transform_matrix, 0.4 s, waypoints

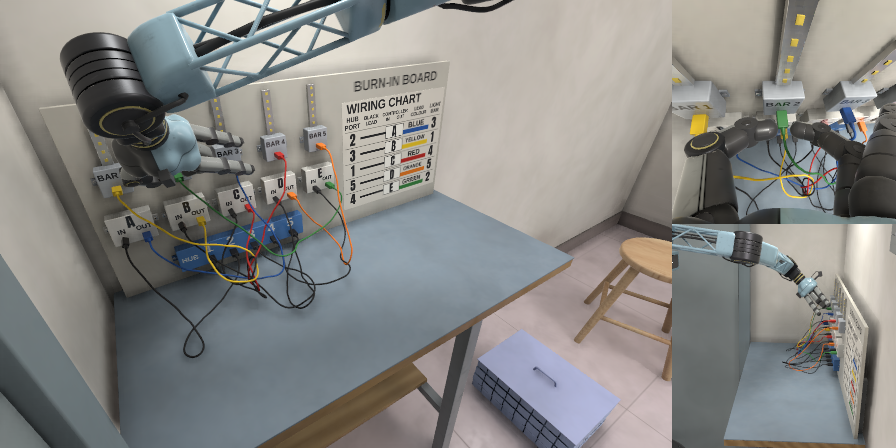R 801 522 265, 75 1 -66, 11 -99 11, 14, tips 0 -20 158, 30 122 159, 0 18 159, -30 124 157. Camera 146 393 505, 83 -22 -51, -27 -96 -3
matrix: 0.652 0.114 0.749 0.801 0.160 -0.987 0.011 0.522 0.741 0.112 -0.662 0.265; gripper: 0.014; thumb: 0.000 -0.020 0.158; index: 0.030 0.122 0.159; middle: 0.000 0.018 0.159; ring: -0.030 0.124 0.157

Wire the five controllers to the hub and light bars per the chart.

matrix: 0.652 0.115 0.749 0.797 0.162 -0.987 0.010 0.521 0.741 0.115 -0.662 0.265; gripper: 0.025; thumb: 0.000 -0.027 0.158; index: 0.030 0.124 0.157; middle: 0.000 0.024 0.160; ring: -0.030 0.125 0.156
